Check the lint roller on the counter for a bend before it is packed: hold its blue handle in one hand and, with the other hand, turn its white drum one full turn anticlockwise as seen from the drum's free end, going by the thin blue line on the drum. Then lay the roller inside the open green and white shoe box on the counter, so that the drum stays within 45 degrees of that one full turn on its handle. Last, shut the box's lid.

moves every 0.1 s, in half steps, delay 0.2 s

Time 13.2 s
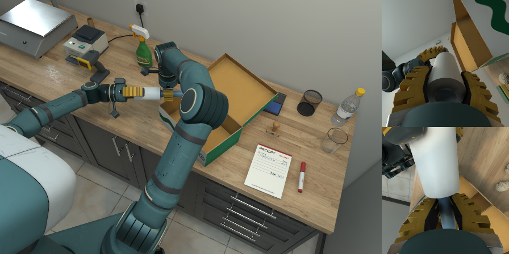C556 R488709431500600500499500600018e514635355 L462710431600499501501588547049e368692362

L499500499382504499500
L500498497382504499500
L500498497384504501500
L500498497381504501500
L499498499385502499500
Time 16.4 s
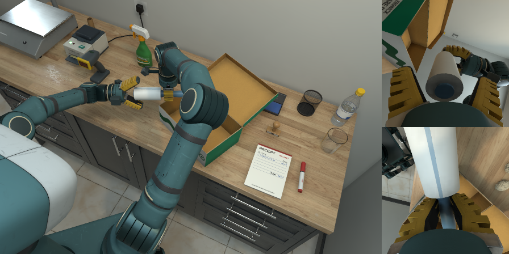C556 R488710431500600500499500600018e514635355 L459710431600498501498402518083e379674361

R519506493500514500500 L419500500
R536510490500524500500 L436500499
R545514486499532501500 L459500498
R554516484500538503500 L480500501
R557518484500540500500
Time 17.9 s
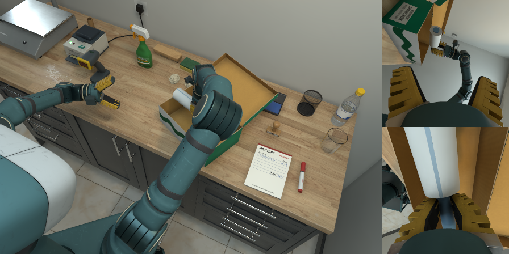C556 R520726422500600500571500570018e522635349 L437710430600498501498402517083e367672358

R500598500
R500578500
R500556500
R500540500
R499518501
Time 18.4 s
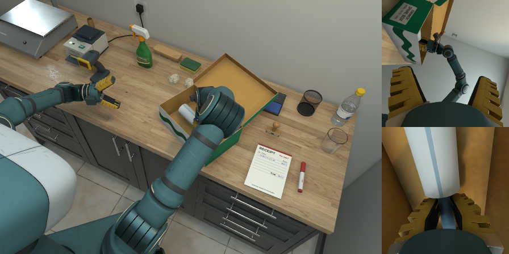C556 R523750421499600499576501565018e526647358 L438710431600498501498402518083e367673358

hold
hold
hold
R500500500500500500538
hold
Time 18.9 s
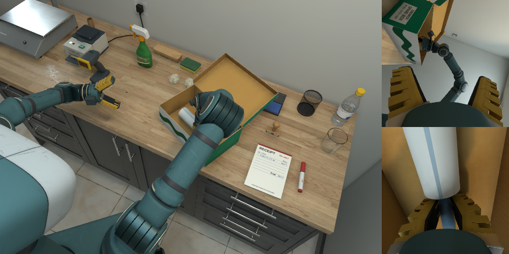C556 R522757421500600500576500565018e527650360 L437710431600498501498402517083e367673358

hold
hold
hold
hold
R500498500
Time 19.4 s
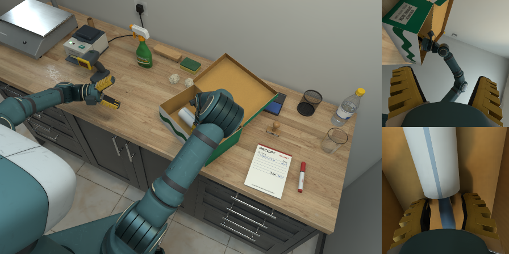C556 R522757421500600500576500565053e527650360 L437710431600498501498402518083e367673358

R500482500
R500460500
R500430500501502501500
R500406500502504504500e496454456
R500390500506510511500e500450446
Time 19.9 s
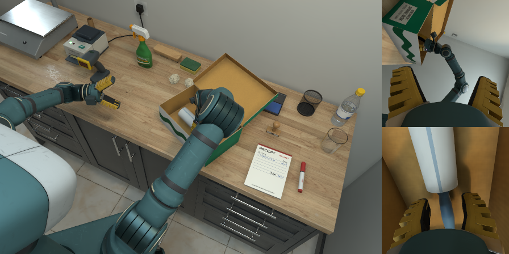C556 R522752421500600500576500565053e526647358 L437710431600498501498402518083e367673358

R503386500508514518500
R508388500510518525500
R517400499511520529500
R536418502513522530500
R551438503513522530500
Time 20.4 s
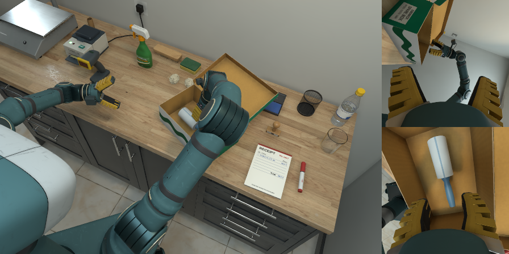C556 R523724421486599507582507556053e525635345 L437710430600498501498402517083e367673358

R565460502513522530500
R574474502514522532500
R581484500514524532500
R584488500514524532500
R584490500513524530500
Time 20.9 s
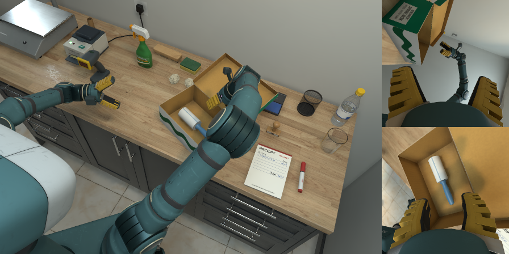C556 R538711421464590524588524542053e530633336 L437710431600498501498402518083e367673358

R582490501513522530500
R582490501513522530500
R584492500513522530500
R585490501513524530500e549558487
R582490501514524529500
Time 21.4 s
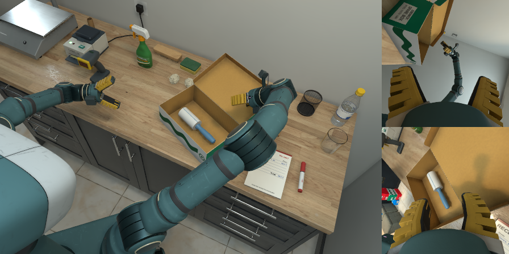C556 R560708421448574543585544527053e541643333 L437710431600498501498402518083e367673358

R582490501516524530500
R578492503514522532500
R574500502513522530500
R565508502513524530500
R554518503513524530500
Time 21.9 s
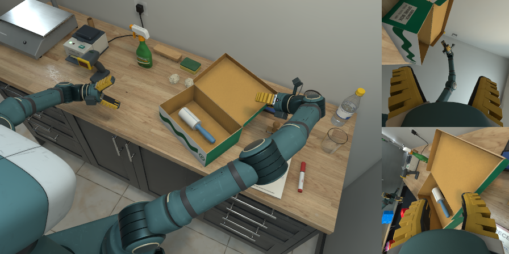C556 R581705422441553562575564517053e552658331 L437710430600498501498402517083e367673358

R544528505516524530500
R532540507514524529500
R524550506513524530500
R512556505513522530500
R506560505513520528500
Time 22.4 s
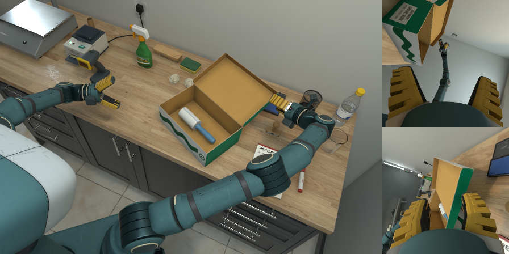C556 R592712423445529578559580512053e559673330 L438710431600498501498402518083e367673358

R500548506510516519500
R497534503504512517500
R496516502485510538500
R499508501467510567500
R501500501454512587500
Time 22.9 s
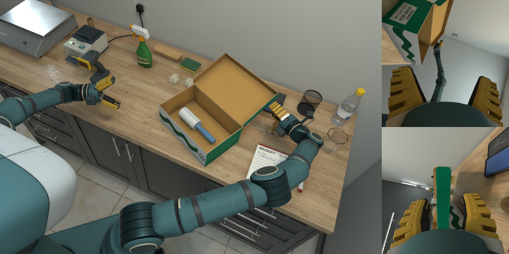C556 R593724424453512587542590510053e563683325 L437710431600498501498402518083e367673358

R500500500447514598500
R499498499446514602500
R500500500446512602500
R501502501446512602500
R500500503446514602500
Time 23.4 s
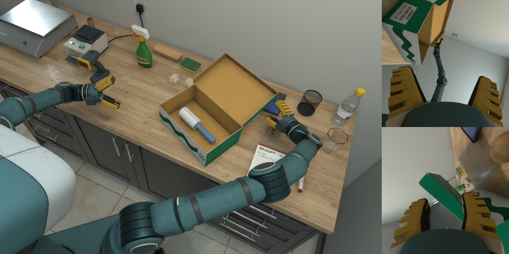C556 R593724424453512588463588469053e562682328 L437710430600498501498402517083e367673358

R499500499445514601500
R499498499446514602500
R500500500446514602500
R501502501446512602500
R500500500446512602500
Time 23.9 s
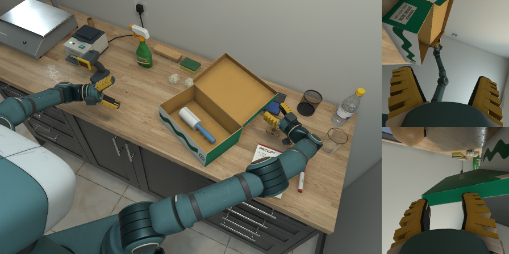C556 R593724424453512587412504452053e560680331 L437710430600498501498402517083e367673358

R500500500446514602500
R500500500450512592500
R500500500457510577500
R500500500473506548500
hold
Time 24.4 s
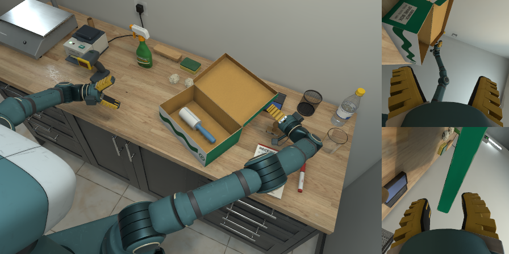C556 R593724424452511587444420480053e559679334 L437710430600498501498402517083e367673358

hold
hold
R491498516
R481498534
R472496550
R469494555501500499500
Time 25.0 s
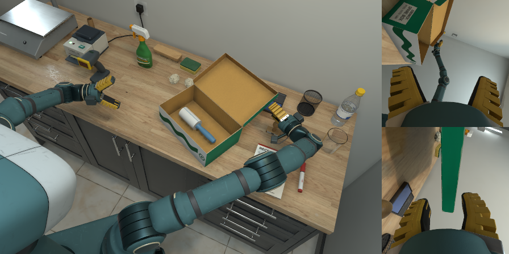C556 R593724425453512587456411488053e559678335 L437710430600498501498402517083e367673358

R470484546507500493500
R470472527512498484500
R475460504519498476500e499466483
R477452490523498472500
R479452481525498469500
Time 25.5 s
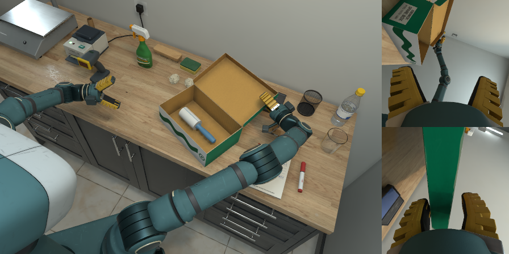C556 R586722435453511587453413485053e556677339 L438710431600498501498402518083e367673358

R478454477525496469500
R473458476525496472500
R473460473527498470500
R469462472525498469500
R467464471524498468500
